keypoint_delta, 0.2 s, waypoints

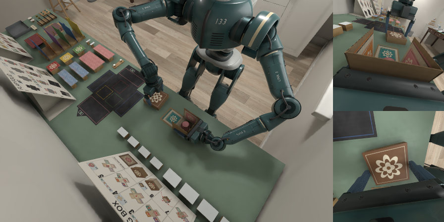R -126 780 545, 1 100 0, 56 0 83, 110. L 23 788 372, -74 22 64, 66 1 75, 100. Base. Camera 1643, -7 87 49, 100 8 0

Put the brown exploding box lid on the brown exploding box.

R500511500 L500501500497500496503500504 B500500500
